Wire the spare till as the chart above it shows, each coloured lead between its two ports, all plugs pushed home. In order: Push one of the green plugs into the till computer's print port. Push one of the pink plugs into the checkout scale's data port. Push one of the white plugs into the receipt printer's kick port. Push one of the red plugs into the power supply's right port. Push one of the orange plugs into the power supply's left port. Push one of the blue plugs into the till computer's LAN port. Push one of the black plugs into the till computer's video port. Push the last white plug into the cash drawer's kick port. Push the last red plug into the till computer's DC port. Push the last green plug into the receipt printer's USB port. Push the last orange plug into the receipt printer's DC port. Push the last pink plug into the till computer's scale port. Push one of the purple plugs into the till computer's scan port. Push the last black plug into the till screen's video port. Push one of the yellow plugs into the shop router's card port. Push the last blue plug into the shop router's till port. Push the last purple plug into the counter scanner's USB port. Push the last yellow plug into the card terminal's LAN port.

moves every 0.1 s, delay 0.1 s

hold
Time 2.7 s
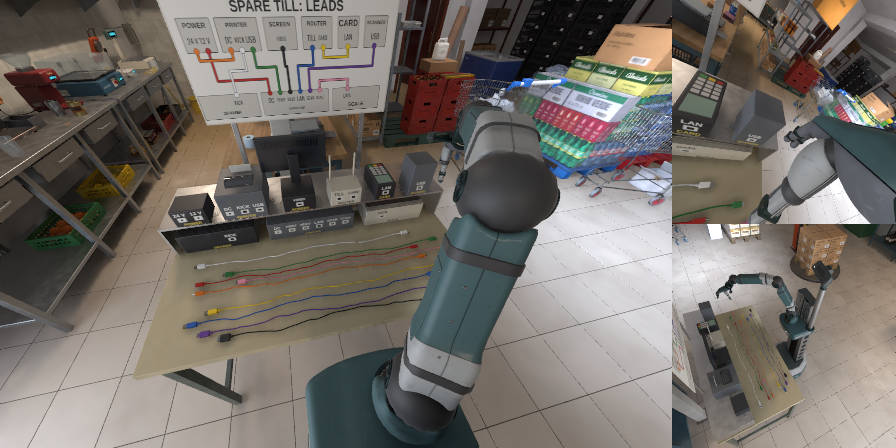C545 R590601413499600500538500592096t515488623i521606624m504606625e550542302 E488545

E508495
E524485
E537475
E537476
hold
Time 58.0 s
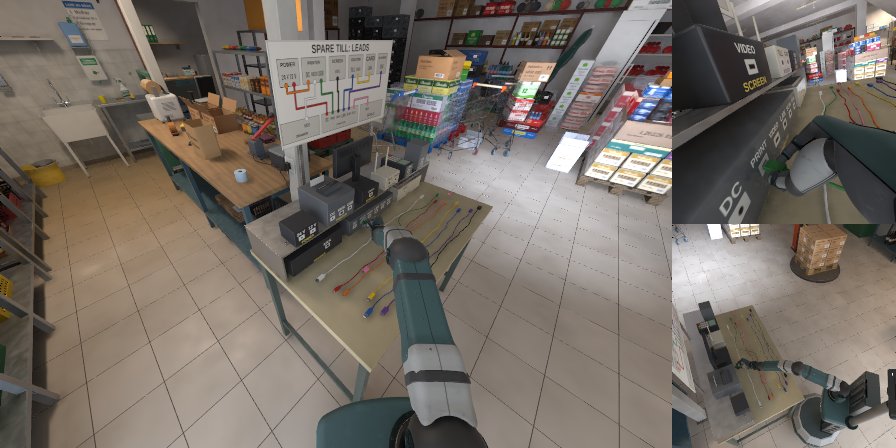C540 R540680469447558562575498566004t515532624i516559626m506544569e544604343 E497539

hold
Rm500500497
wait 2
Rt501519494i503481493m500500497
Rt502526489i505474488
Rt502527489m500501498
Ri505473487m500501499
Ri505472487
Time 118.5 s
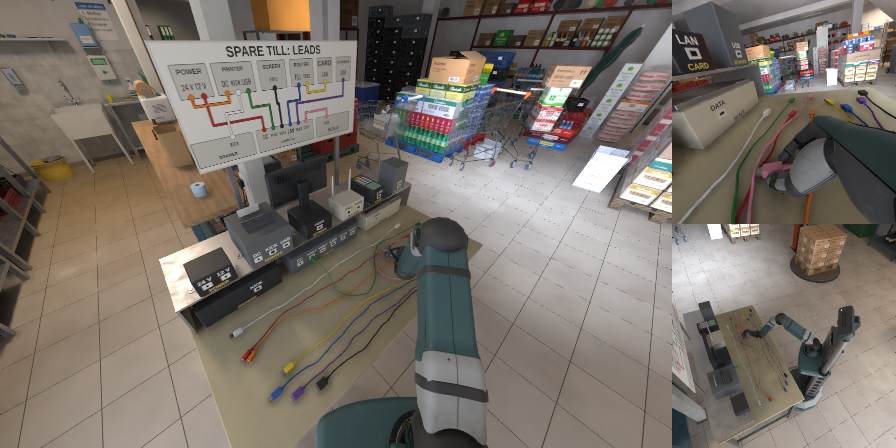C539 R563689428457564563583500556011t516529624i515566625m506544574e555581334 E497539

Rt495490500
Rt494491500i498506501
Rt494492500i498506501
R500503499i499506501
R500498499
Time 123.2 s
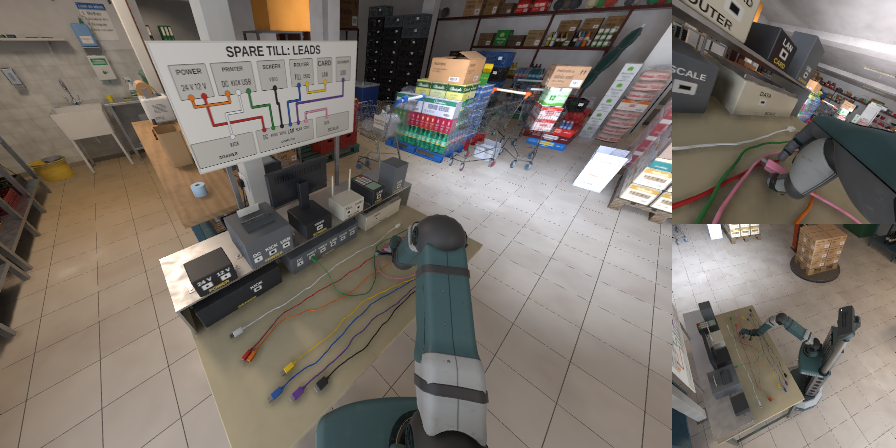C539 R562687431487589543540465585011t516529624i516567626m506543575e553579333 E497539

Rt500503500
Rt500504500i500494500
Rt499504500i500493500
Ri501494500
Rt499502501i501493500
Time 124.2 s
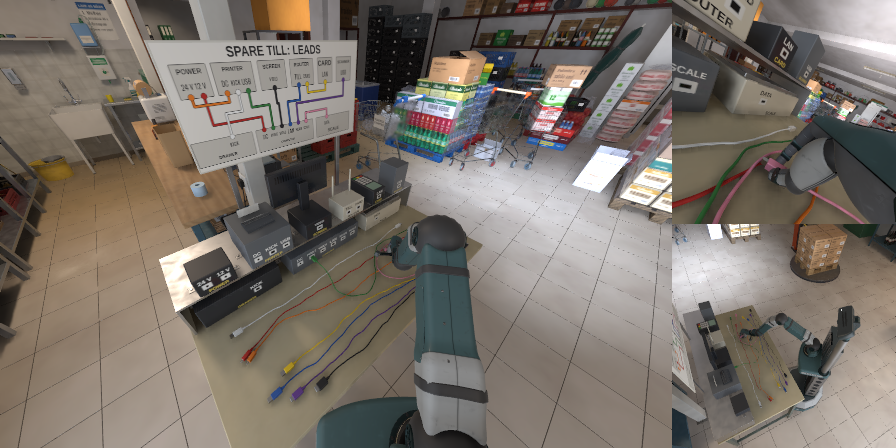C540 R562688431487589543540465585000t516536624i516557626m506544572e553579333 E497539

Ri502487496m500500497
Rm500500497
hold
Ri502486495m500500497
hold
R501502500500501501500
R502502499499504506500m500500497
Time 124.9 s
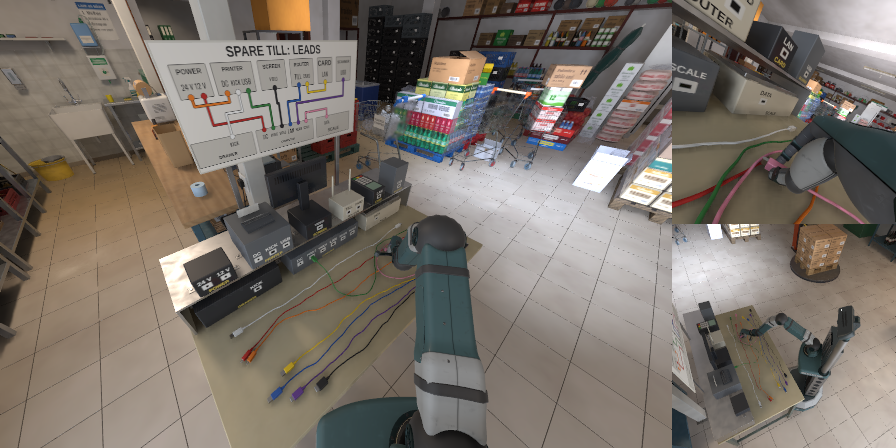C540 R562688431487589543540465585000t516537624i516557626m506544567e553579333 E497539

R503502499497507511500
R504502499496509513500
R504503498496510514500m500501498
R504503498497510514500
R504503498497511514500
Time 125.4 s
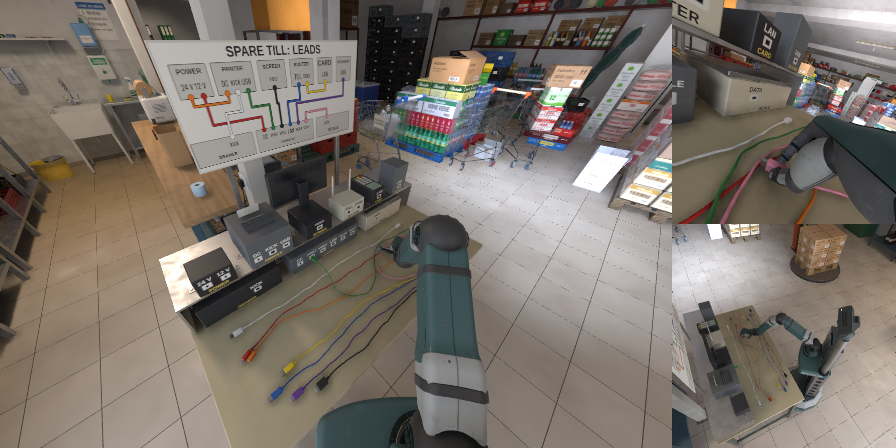C540 R563688430476588542555477580000t516537624i516557626m506544564e554579333 E497539

R504503498498511514500
R504503498499511514500
R503504497500511514500
R503504497502511513500
R504504497506510511500
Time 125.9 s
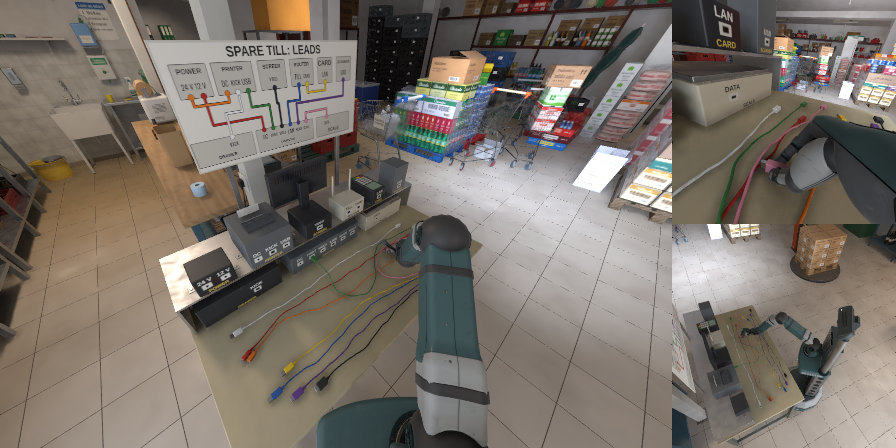C540 R564689430463581546573495568000t516536624i516557626m506545563e555579333 E497539

R504505496510509510500
R504506495512509510500
R504505495513508509500
R503505495513507509500
R503506496514506509500t500511496i502488496
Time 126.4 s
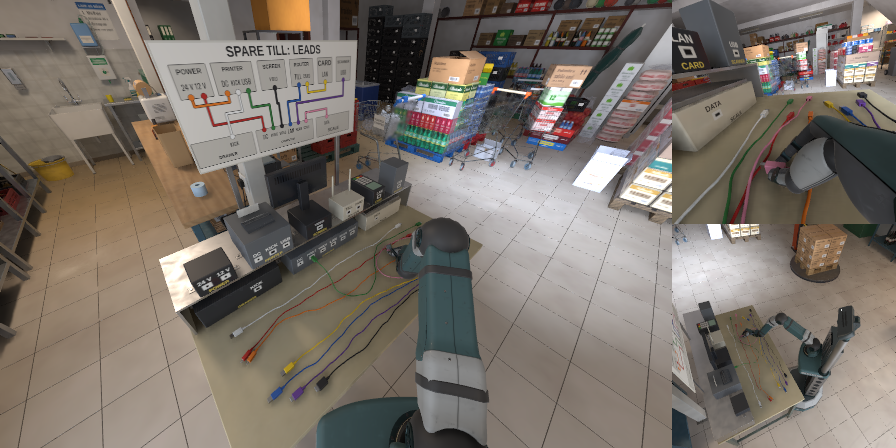C540 R566689429458563565584499555000t517536624i516556626m506545563e556582334 E497539

R504505496515506509500
R504505496514505508500
R502504497509503505500
hold
Rt499512496i502487495
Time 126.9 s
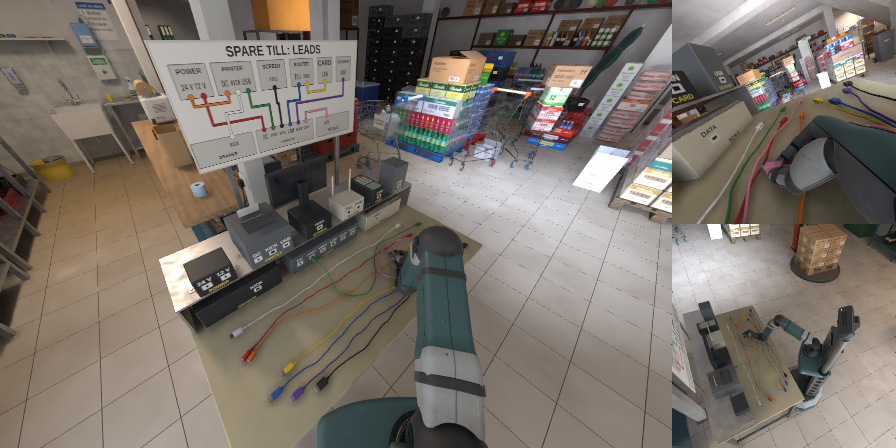C540 R567690428457541581588499547000t517535624i516556626m506545563e558590338 E497539

hold
Rt500515495i503484494
Rt501523491i505476489m500500501
Rt501527489i505473487
Rm500500499
hold
Rt502527488i505473486
hold
Rm499497503
Rm499498503
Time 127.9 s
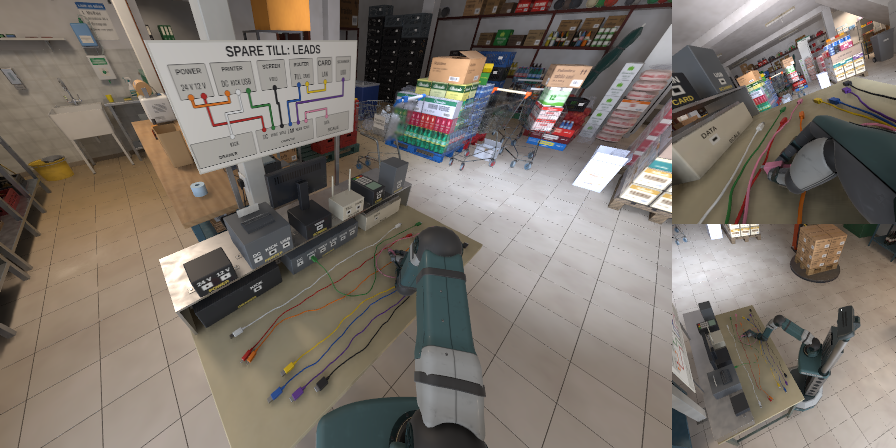C540 R567690427457540581588499547000t517536624i516555626m506543564e558590338 E497539

Rm499498503
Ri505472486m500498504
hold
Rm500498503
Rm500498503
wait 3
R500496500
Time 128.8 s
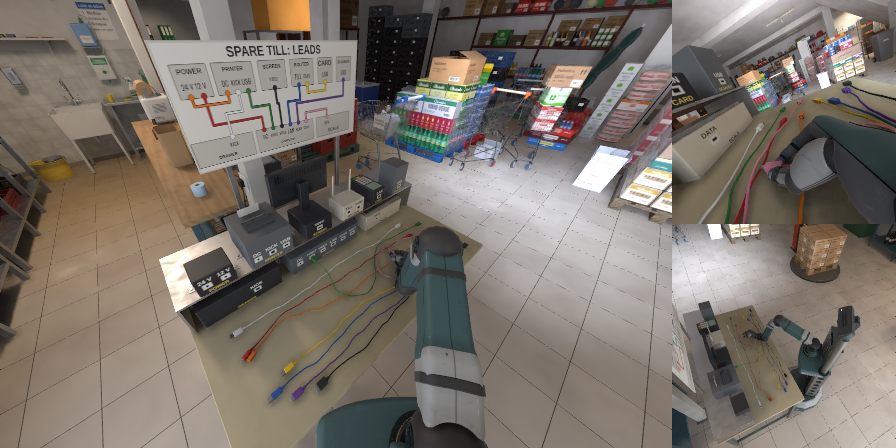C540 R567690427457540581588499547000t517536624i517555626m506539568e558590338 E497539

R500489500
R500481500
R499476500
R497470499
R494465498500499500500
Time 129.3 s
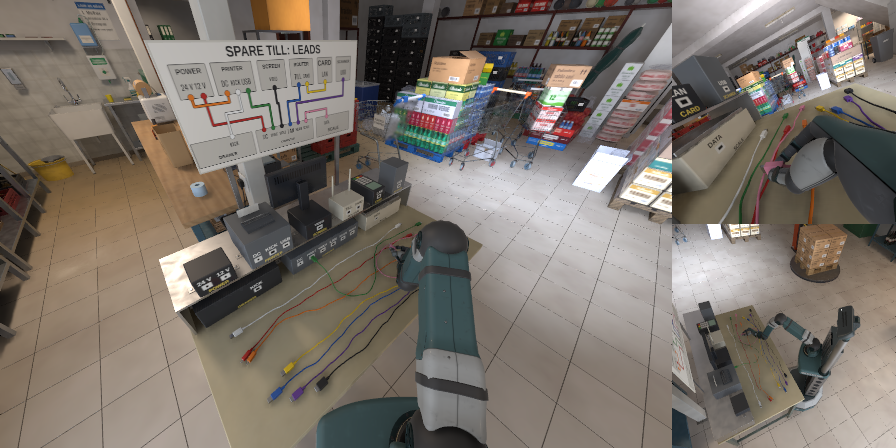C540 R567681427457540581588499547000t517536624i517555626m506539569e557584335 E497539

R486462494500498500500
R479463491500497500500
R476470490500496500500
R476478490500496500500
R479485492500497500500
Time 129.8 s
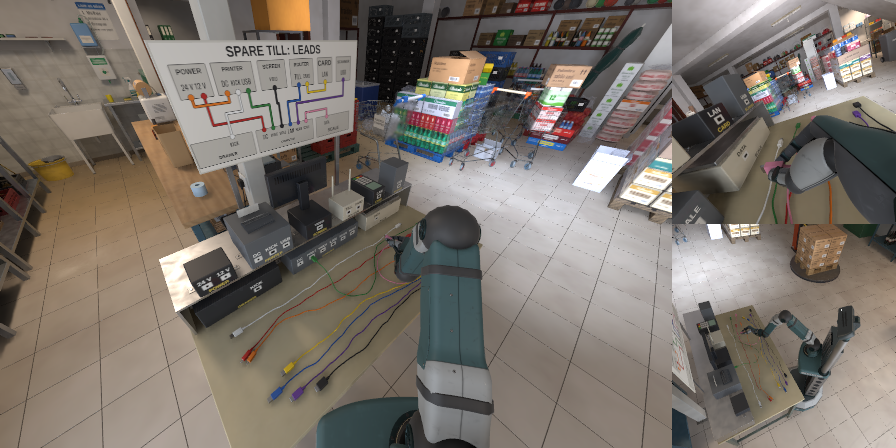C540 R558664423454540579586499551000t517536624i517555626m506539569e553569327 E497539

R484488494500497500500
R490493497
hold
hold
hold
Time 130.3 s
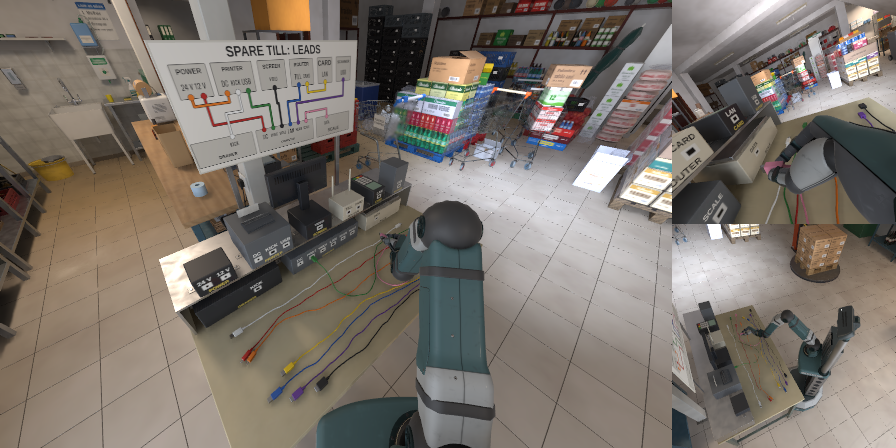C540 R552659421451540577584499554000t517536624i517555626m506539569e549564323 E497539

hold
B498500494
B492500481
R501500499 B485500463
R502499498 B479501447
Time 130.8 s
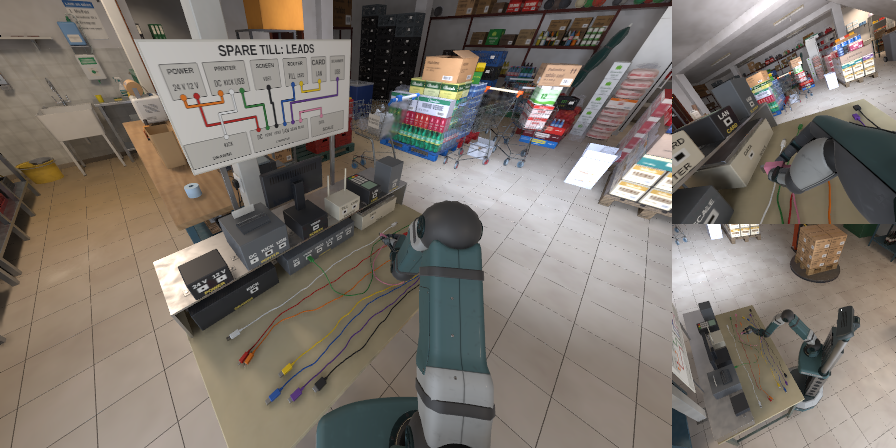C540 R552660421451540577584499554000t517536624i517555626m506539569e548564323 E497539

B476501438
R501500500 B475502436
B477501442
B481501453
B487500470
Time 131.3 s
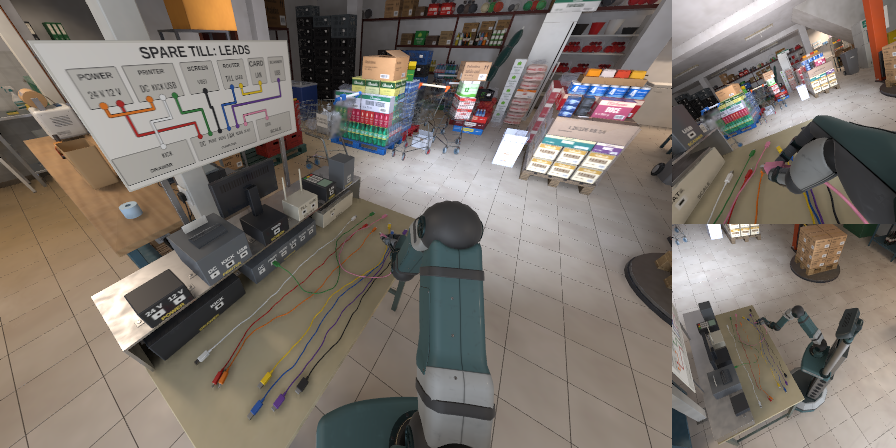C540 R553660421451540578584499554000t517536624i517555626m506539569e548564324 E497539

R499500501 B495500487
R498500501
hold
hold
hold
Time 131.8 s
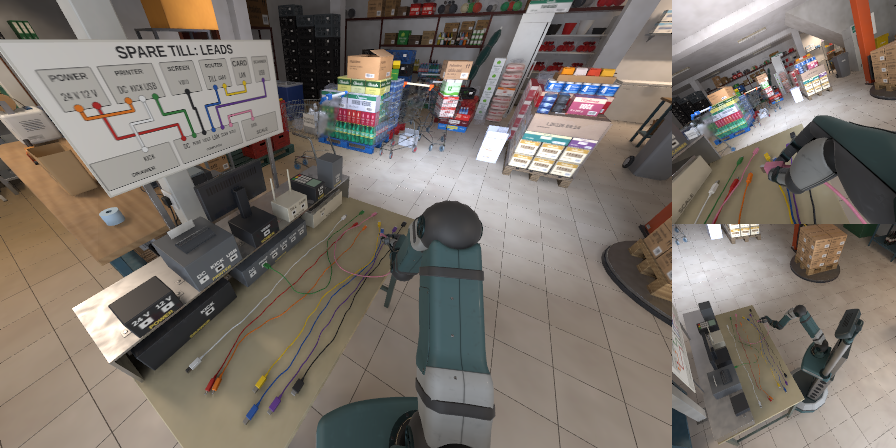C540 R552660421451540577584499554000t517536624i517555626m506539569e549564323 E497539

hold
hold
hold
R499500500
R494500501500499500500
R487500502500498500500
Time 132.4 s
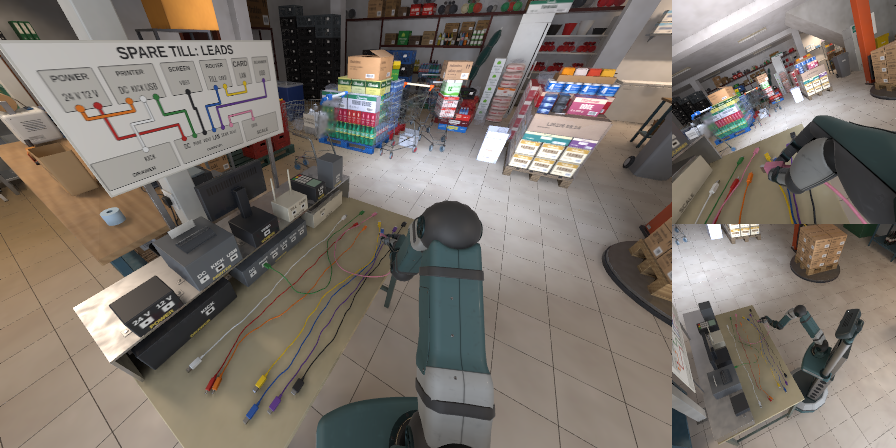C540 R552660421451540577584499554000t517536624i517555626m506539569e549564323 E497539

R480499503500496500500
R474499504500495500500
R466499505500494500500
R458499506500493501500
R453499508500492501500
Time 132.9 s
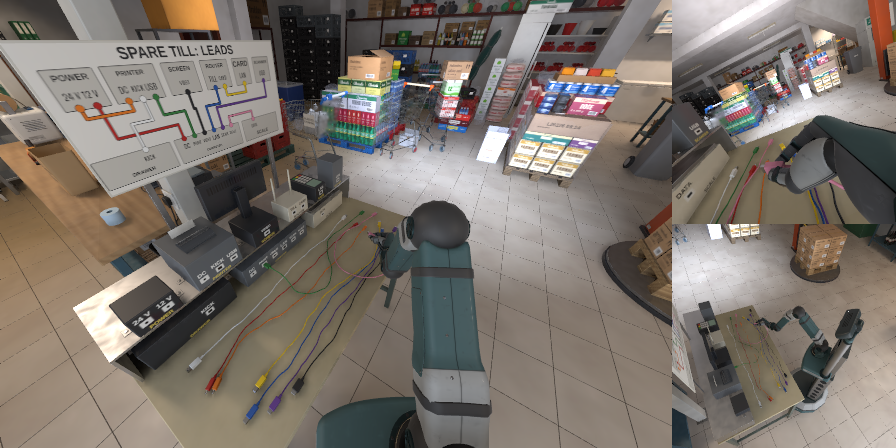C540 R538659423444540573579499561000t517536624i517555626m506539569e545564324 E497539

R450499508500491500500
R449498508500491500500
R450499507500491500500
R455499506500492500500
R462499505500493500500
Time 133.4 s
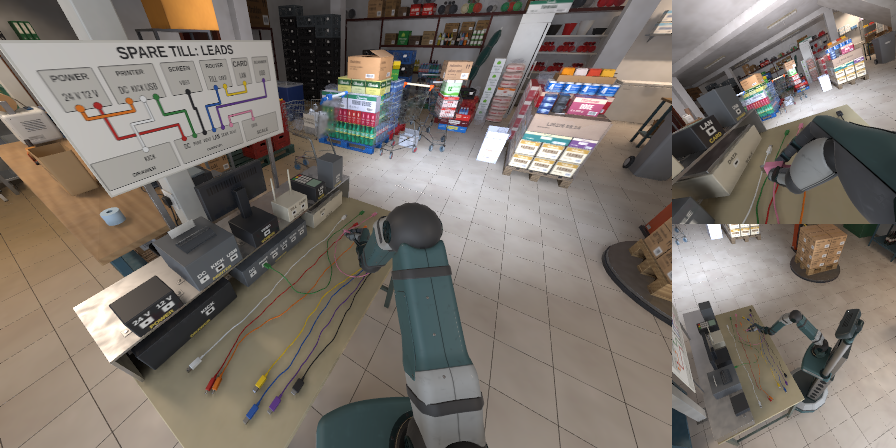C540 R512659427434540563569499572000t517536624i517555626m506539569e535566325 E497539

R470499504500495500500
R477499503500496500500
R487500502
hold
hold
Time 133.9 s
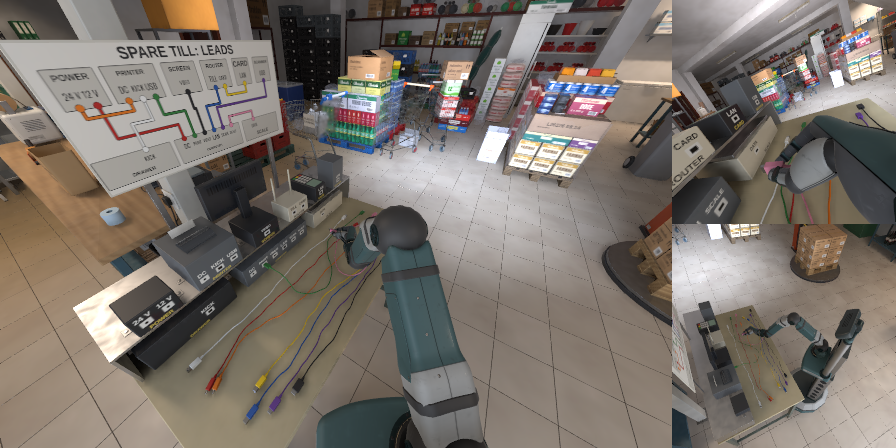C540 R500659429430540559564499577000t517536624i517555626m506539569e529568326 E497539

hold
B498500495
B493500482
B486500464
R502499499 B480501448
B476501438
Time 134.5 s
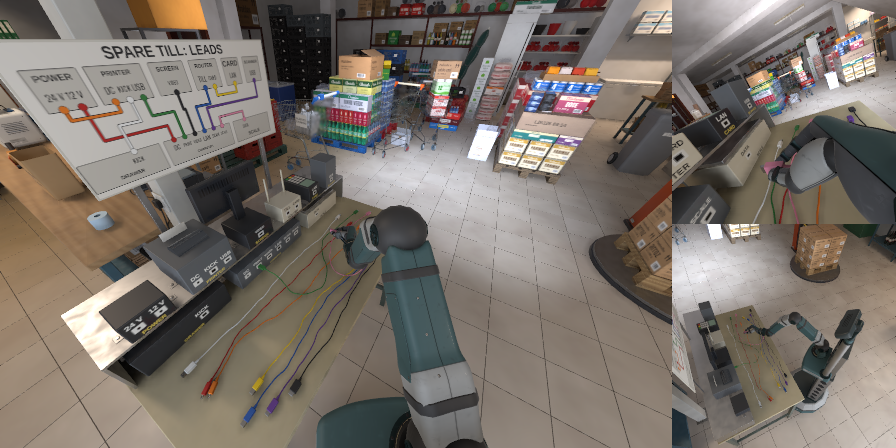C540 R500659429430540559564499577000t517536624i517555626m506539569e529568325 E497539

B475501436
R500499500 B477501439
B481501449
B486501465
R499501500 B493500484
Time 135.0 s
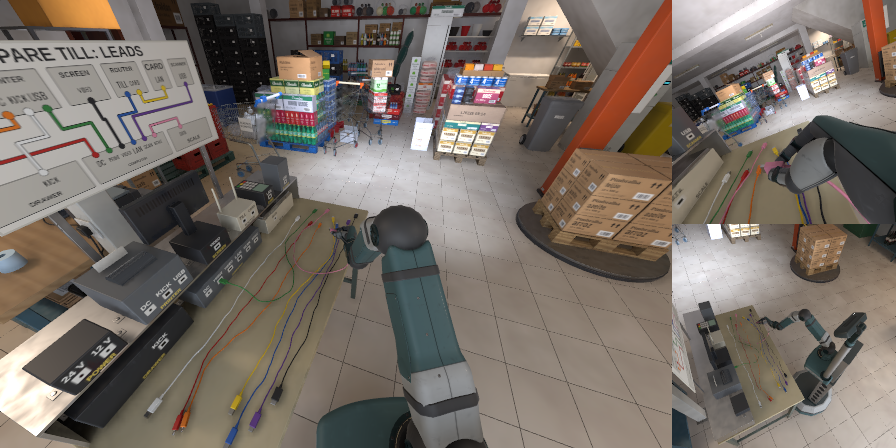C540 R500658429430540559564499577000t517536624i517555626m506539569e529568326 E497539

R498501500
hold
R500500500
hold
hold
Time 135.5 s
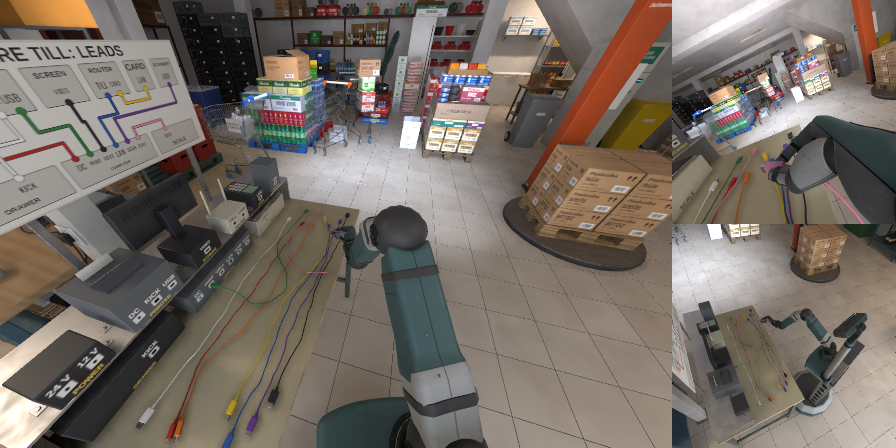C540 R500659429430540559564499577000t517536624i517555626m506539569e529568326 E497539

hold
hold
hold
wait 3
R495500496500499500500
R488500491500498500500
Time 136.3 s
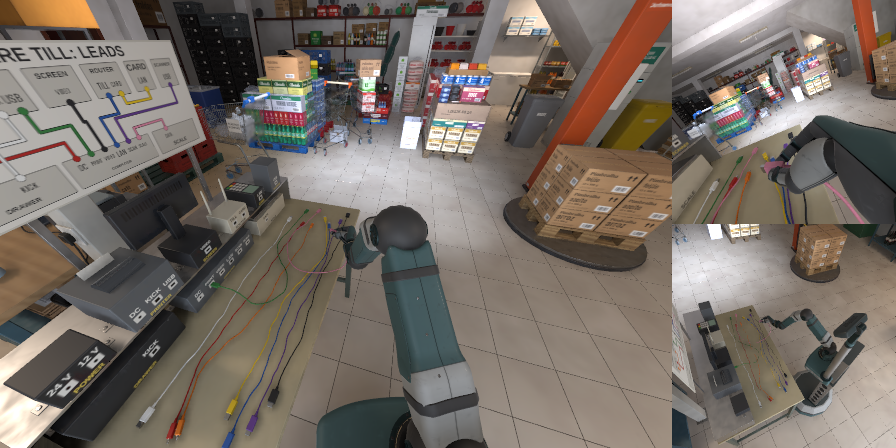C540 R500658428430540559564499577000t517536624i517555626m506539569e529568326 E497539

R482500487500496500500
R477500484500495499500
R471499479500494499500
R463499474500493500500
R459500470500492500500
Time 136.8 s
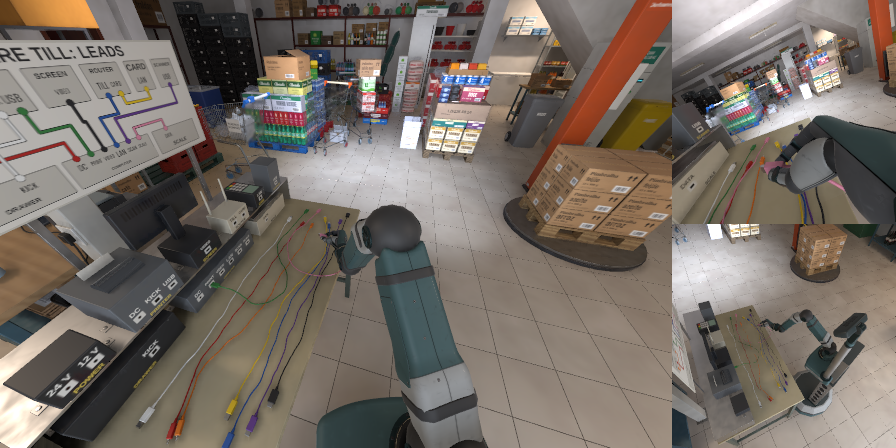C540 R488658420425541553557499582000t517536624i517555626m506539569e525566323 E497539

R457500469500491500500
R456499469500491500500
R456500469500491500500
R456500469500490500500
R455500469500490500500
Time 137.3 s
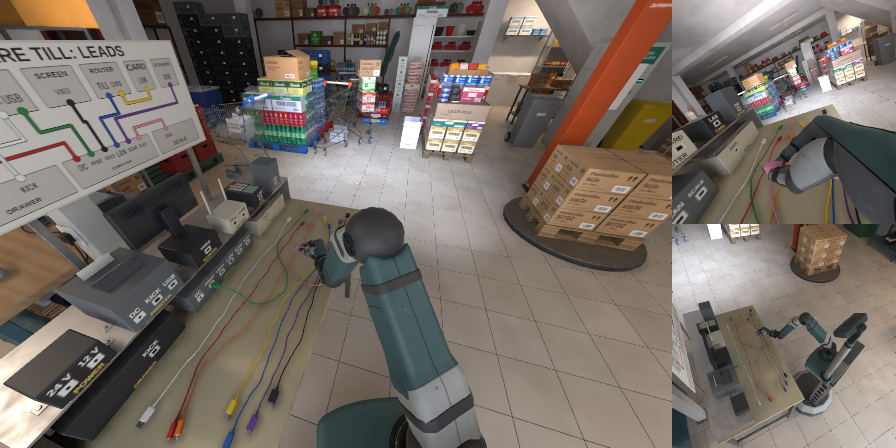C540 R466658403418541540543499590000t517536624i517555626m506539569e516563318 E497539

R456500468500490501500
R457500469500491501500
R461499472499491501500
R466499476499492500500
R473500481500494500500
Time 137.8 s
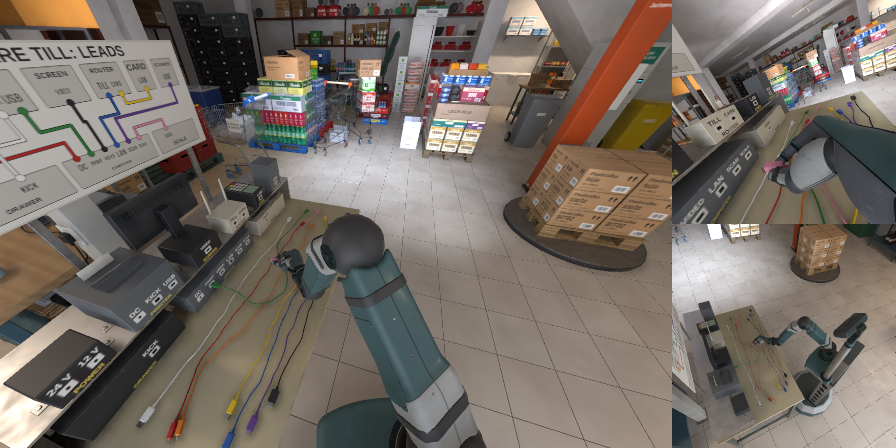C540 R444658388412540526528499596000t517536624i517555626m506539569e507563312 E497539

R479500485500495500500
R488500491
hold
hold
hold
B503500496
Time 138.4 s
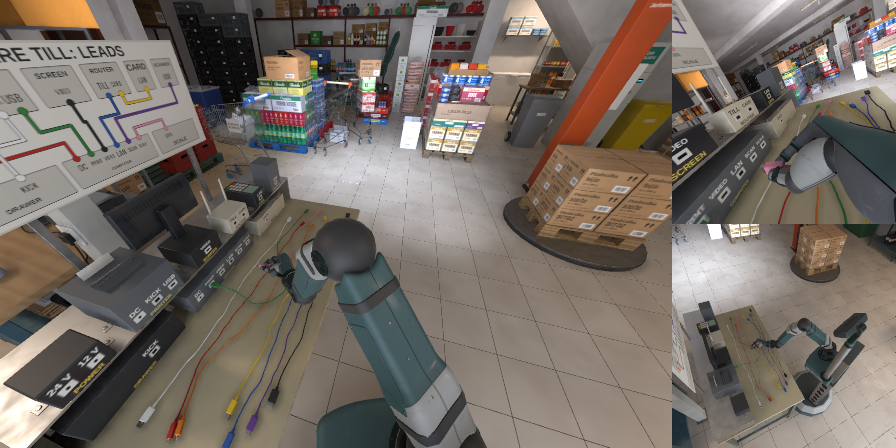C540 R437658382411541521523499597000t517536624i517555626m506539569e503563309 E497539

B512500484
B524499467
R501501504 B536498452
R501501503 B544498442
B549497436
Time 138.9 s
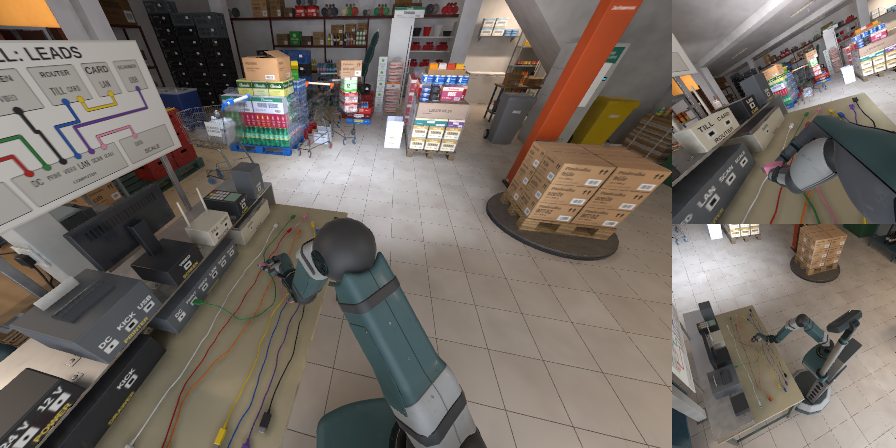C540 R437658383411541521523499597000t517536624i517555626m506539569e504563310 E497539

B550497433
B547497437
B540498446
B531499459
B519499476
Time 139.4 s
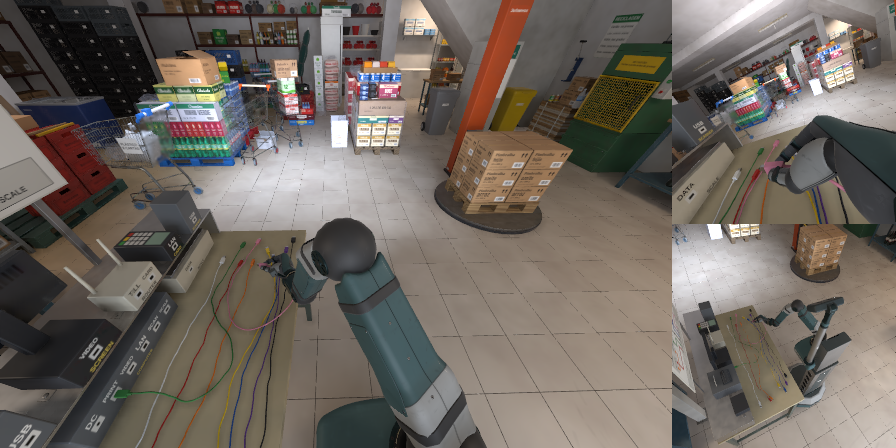C540 R437659382411541521523500597000t517536624i517555626m506539569e503563309 E497539

R500499499
R499499497
hold
R501500501
hold
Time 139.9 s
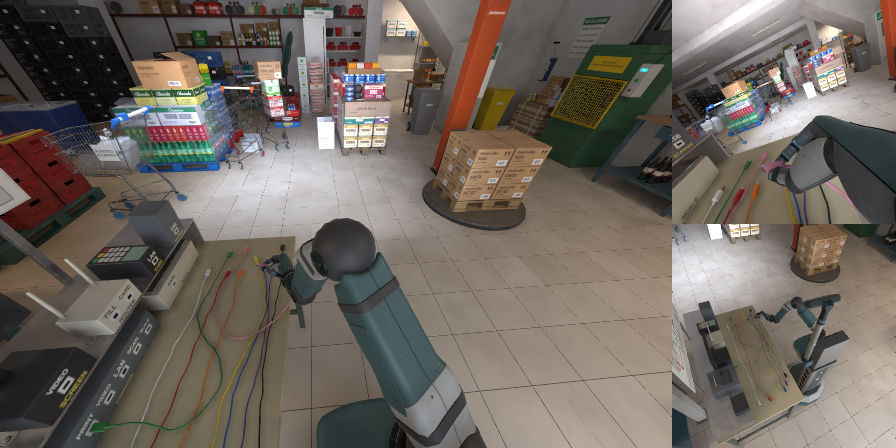C539 R436658383411541521523499597000t517536624i517555626m506539569e503563310 E497539

hold
hold
hold
R497500493500499500500
R494500485500497500500
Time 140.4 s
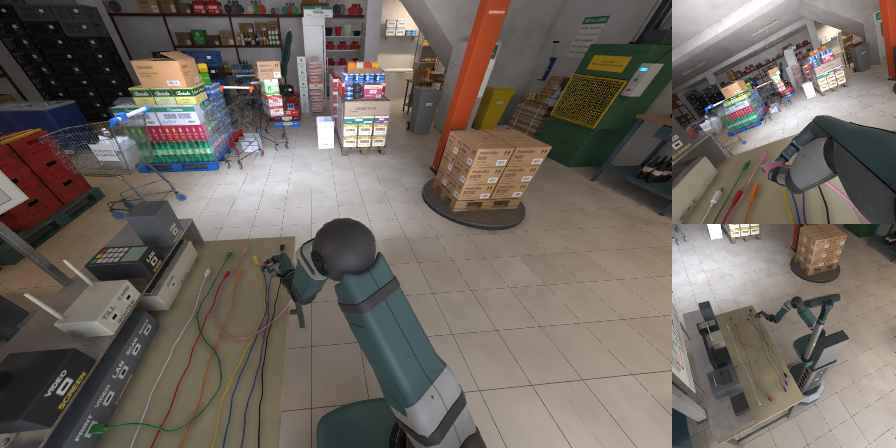C540 R436658382411541521523499597000t517536624i517555626m506539569e503563309 E497539

R491499479501496499500
R488500473501495499500
R484500464500493500500
R481500457500492500500
R479499453500491500500
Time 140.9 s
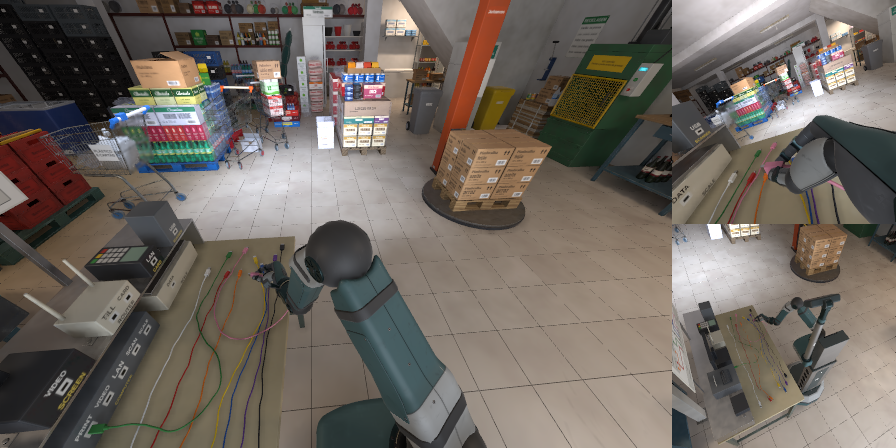C540 R431658370410541514515499599000t517536624i517555626m506539569e501561305 E497539

R478500451500490500500
R477500450500490500500
R477500450500489500500
R477500450500489500500
R477500449500489500500
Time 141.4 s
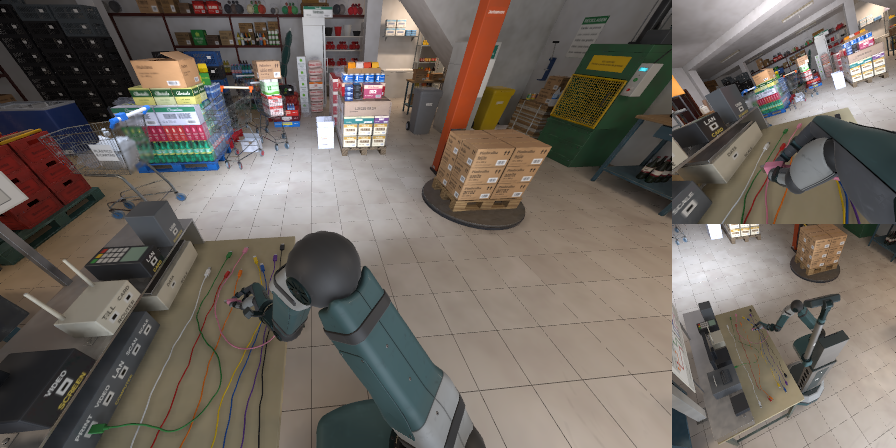C540 R420658344409542499498498600000t517536624i517555626m506539569e496558296 E497539

R477500449500489500500
R477500449499489500500
R477500449499489501500
R477500449499489501500
R477500449499489500500
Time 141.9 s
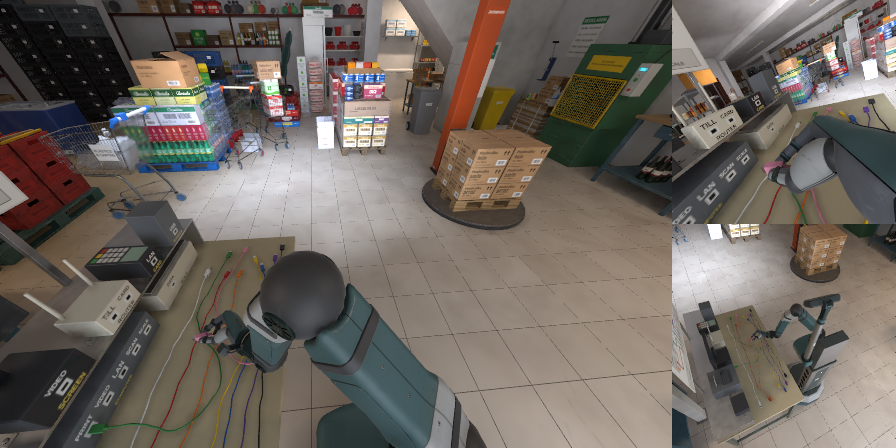C540 R408658318411541481478498598000t517536624i517555626m506539569e490557286 E497539

R478500450499489500500
R480500455500490500500
R483500460500492500500
R486500468499493500500
R490500475499495500500
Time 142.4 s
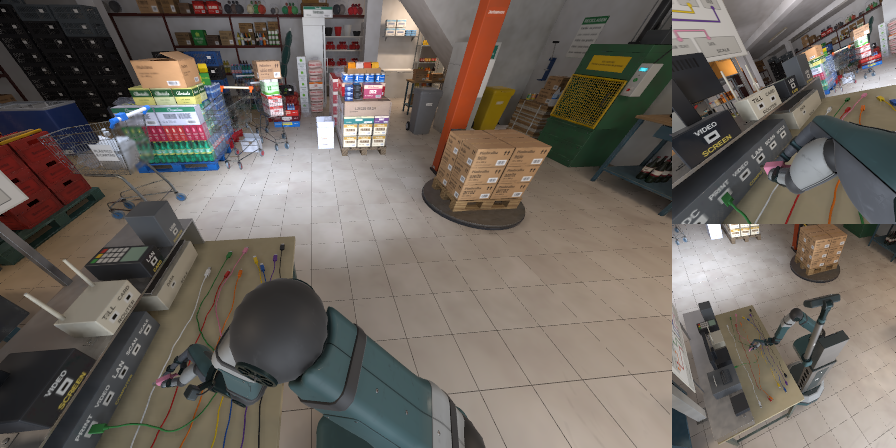C540 R398658294416541465461499592000t517536624i517555626m506539569e485558276 E497539

R494499486500497500500
R498499495
hold
hold
hold
B501500499
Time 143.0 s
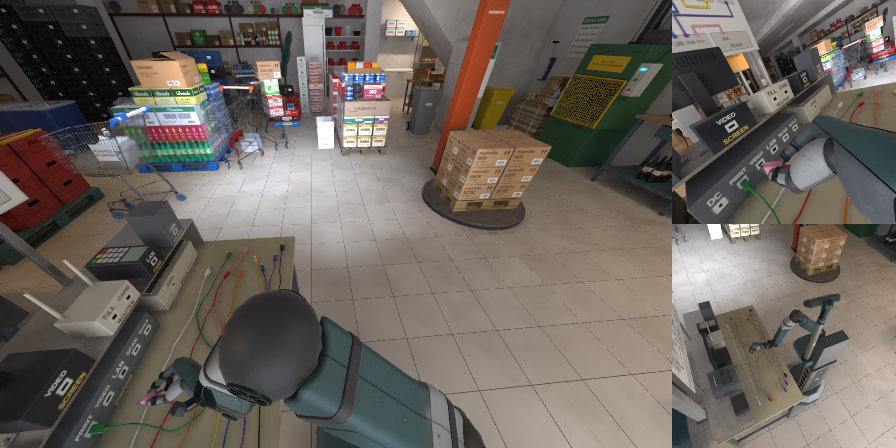C540 R395658287418541461457499590000t517536624i517555626m506539569e484558274 E497539

B507500491
R500500500 B518500476
R500500503 B531499462
B541499452
R501500502 B547498444
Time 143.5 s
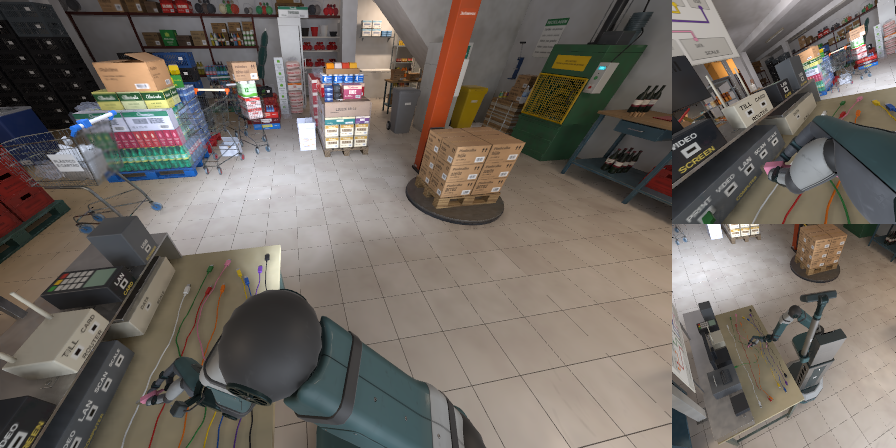C540 R395658287417541461457499590000t517536624i517555626m506539569e484558271 E497539

B550498437
B549498437
B544498443
B536499453
B525500468
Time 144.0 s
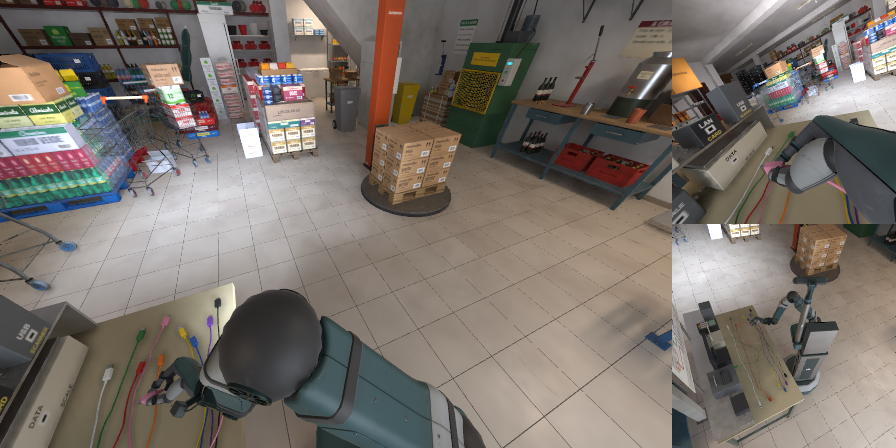C540 R395658287417541461457500590000t517536624i517555626m506539569e484558270 E497539

R500499498 B512500485
R500499497
hold
hold
hold
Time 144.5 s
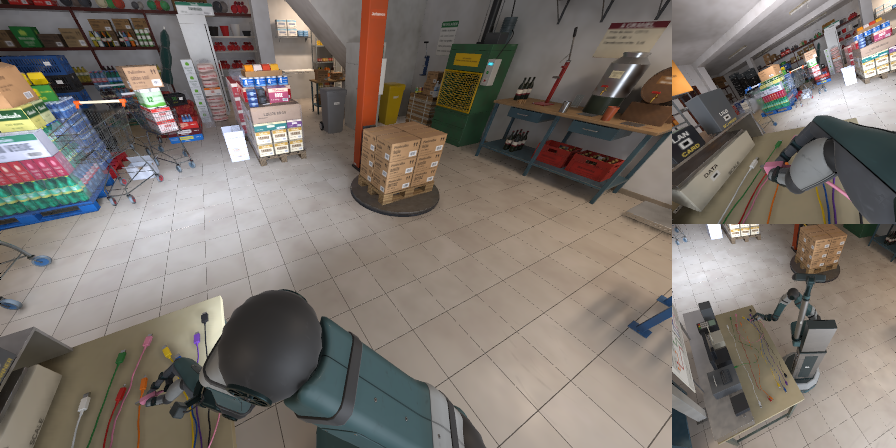C539 R395658287418541461457499590000t517536624i517555626m506539569e484558274 E497539

hold
R500500499
hold
hold
hold
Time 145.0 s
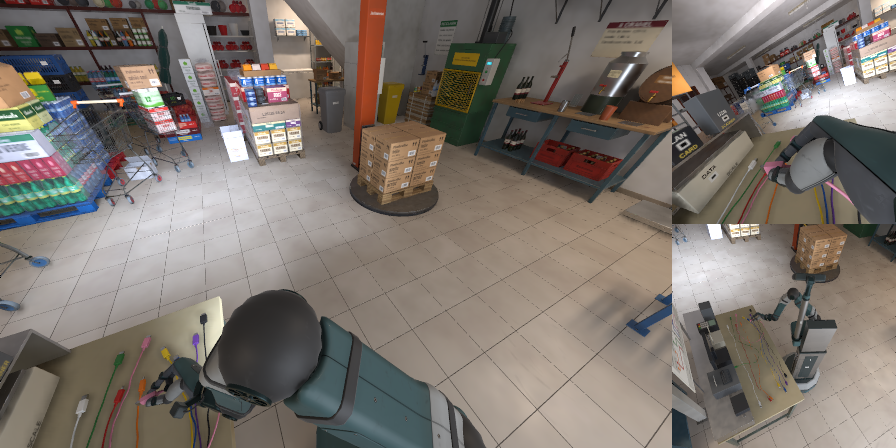C540 R395658287418541461457499590000t517536624i517555626m506539569e484558274 E497539

R495500496500499500500
R488500492500498500500
R482500488500497500500
R479499486500497500500
R479499486500497500500
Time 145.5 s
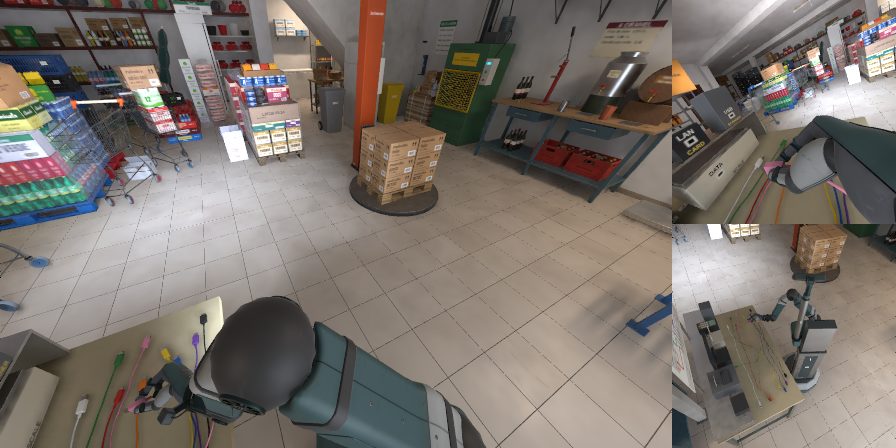C540 R389658283419541458454499589000t517536624i517555626m506539569e483560272 E497539

R482499488500497500500
R489500493
hold
hold
hold
hold
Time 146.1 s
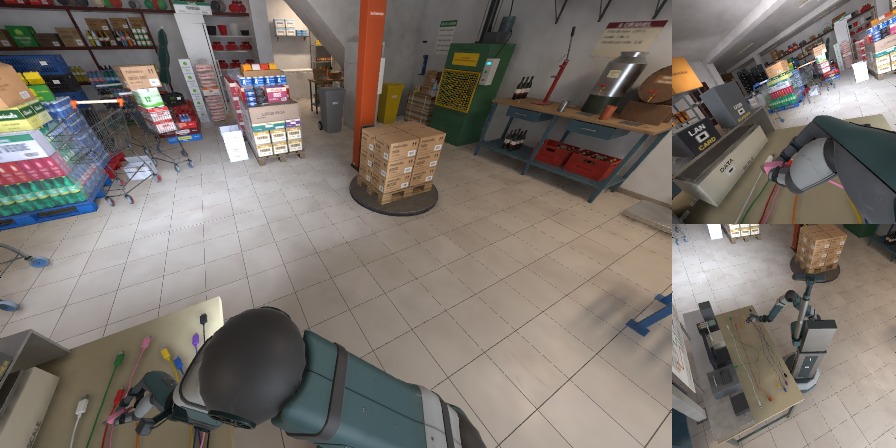C540 R383658279420541455451500587000t517536624i517555626m506539569e480562270 E497539

B504500502
B513500508
B526500517
B538501527
R500500500 B549502534
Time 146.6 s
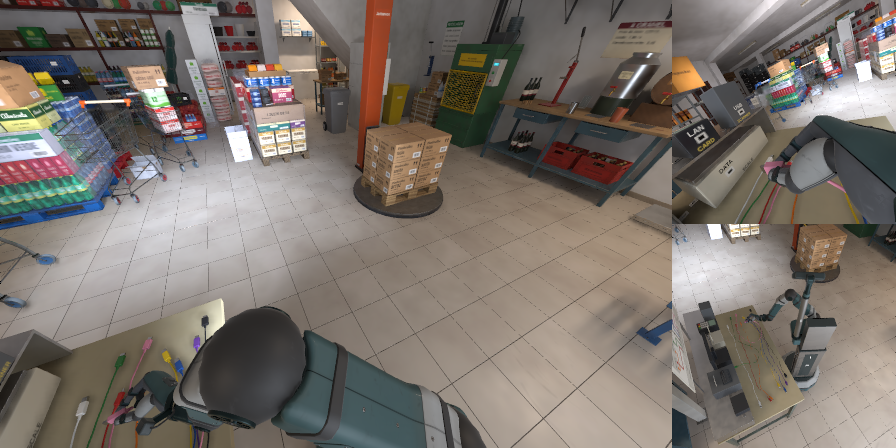C539 R383658279420541456451499587000t517536624i517555626m506539569e480562269 E497539

B557502538
B562502539
B564503541
B564503542
B561502538
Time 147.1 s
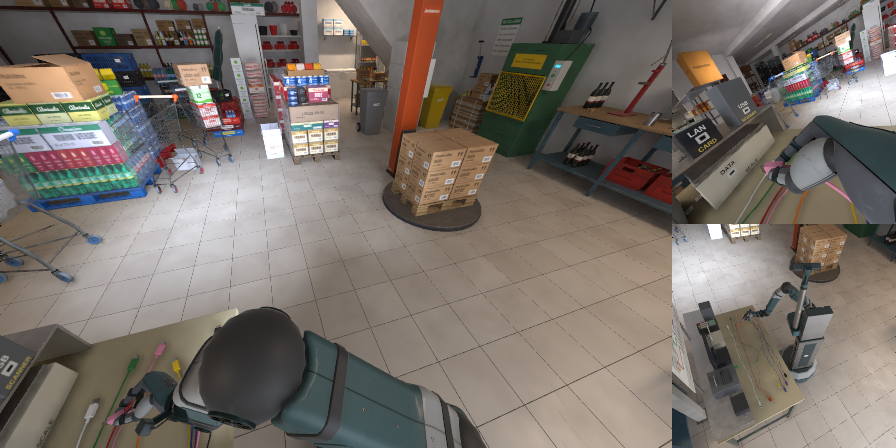C540 R383658278420541455451500587000t517536624i517555626m506539569e481562268 E497539

R500500500500500500500 B554502533
B545502529
B535501522
B523501512
R501500501
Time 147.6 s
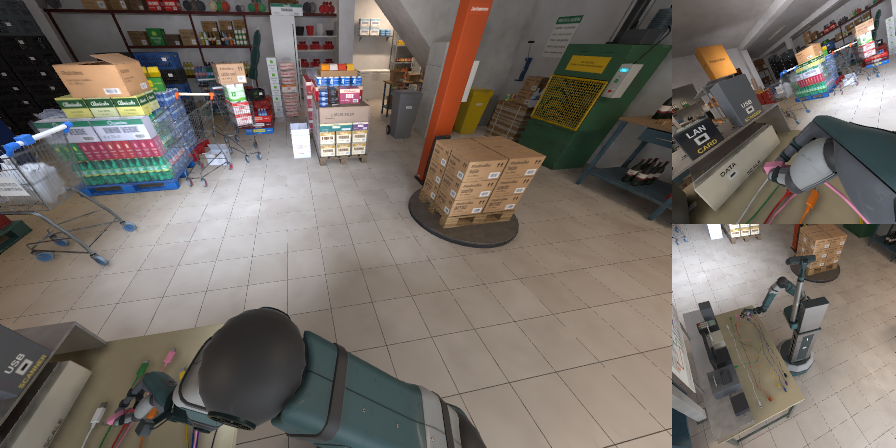C540 R383658278420541455451500587000t517536624i517555626m506539569e480562269 E497539

hold
hold
hold
hold
R500499500
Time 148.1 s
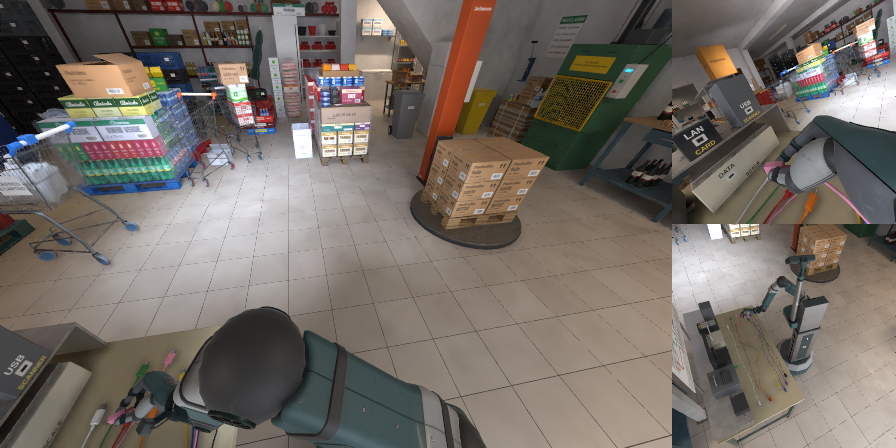C540 R383658279420541455451500587000t517536624i517555626m506539569e480562270 E497539

hold
hold
hold
R506500500 B500500500
R512500501500501500500
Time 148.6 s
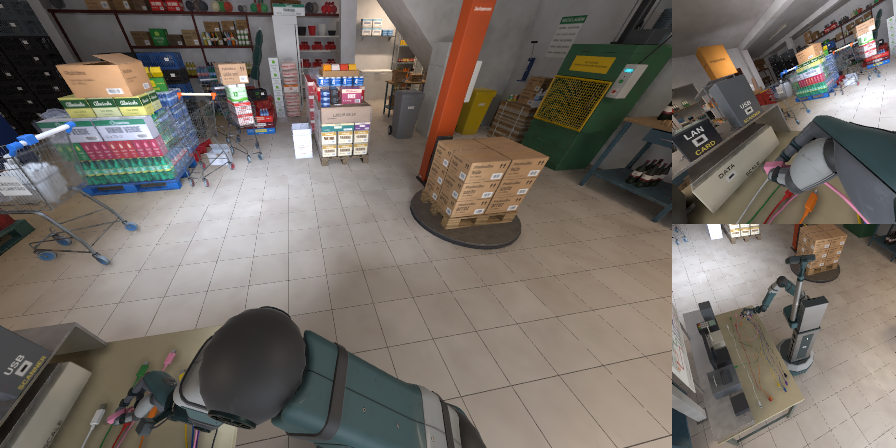C540 R383658279420541455451500587000t517536624i517555626m506539569e480562270 E497539

R516499502
R518500503500501500500
R519500502500501500500
R517500502500501500500
R510500501
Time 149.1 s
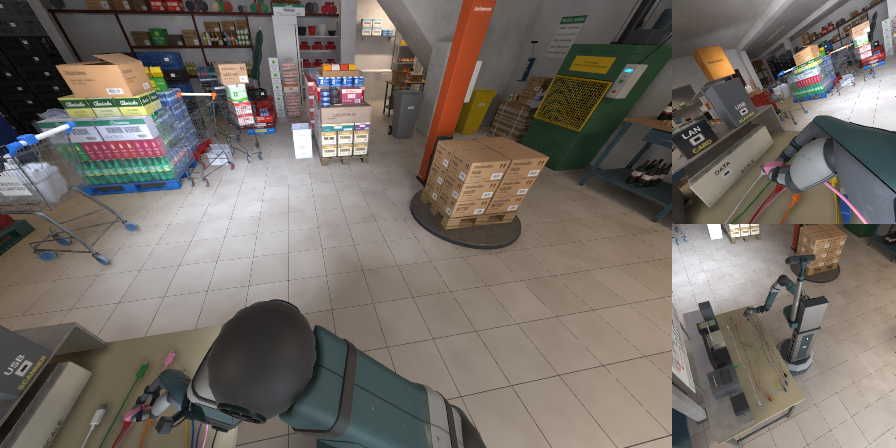C540 R392658280420541457453500588000t517536624i517555626m506539569e483559271 E497539

hold
hold
hold
B501500500
B507500504
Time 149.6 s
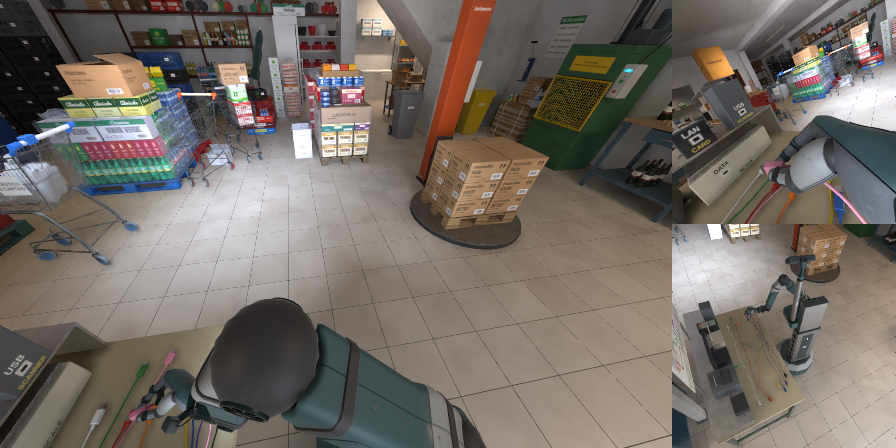C540 R393658280419541457453500588000t517536624i517555626m506539569e484558271 E497539

B518500511
B531500519
B543501525
B553501531
R500500499 B559502535
